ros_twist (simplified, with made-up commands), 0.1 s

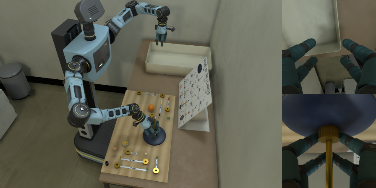R 553 -229 50, 67 8 -74, -11 99 0, 26, tips 18 -21 130, 19 21 131, -19 5 126, -19 -5 126. L 387 371 272, 0 0 -100, 0 -100 0, 43, tips 19 30 131, 19 -29 131, -19 -29 131, -19 29 131. Base. Camera 738 -1008 1175, -24 66 -71, 94 34 0

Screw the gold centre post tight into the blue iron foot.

right_twist: {linear: {x: 0.004, y: -0.005, z: -0.001}, angular: {x: 0.00, y: 0.00, z: -0.32}}
right_gripper: {position: 0.011}
right_thumb: {thumb_x: 0.000, thumb_y: 0.000, thumb_z: 0.000}
right_index: {index_x: 0.000, index_y: 0.000, index_z: 0.000}
right_middle: {middle_x: 0.000, middle_y: 0.000, middle_z: 0.000}
right_ring: {ring_x: 0.000, ring_y: 0.000, ring_z: 0.000}
left_twist: {linear: {x: 0.000, y: 0.000, z: 0.000}, angular: {x: 0.00, y: 0.00, z: 0.00}}
left_gripper: {position: 0.043}
left_thumb: {thumb_x: 0.000, thumb_y: 0.000, thumb_z: 0.000}
left_index: {index_x: 0.000, index_y: 0.000, index_z: 0.000}
left_middle: {middle_x: 0.000, middle_y: 0.000, middle_z: 0.000}
left_ring: {ring_x: 0.000, ring_y: 0.000, ring_z: 0.000}
cmd_vel: {linear: {x: 0.000, y: 0.000}, angular: {z: 0.00}}
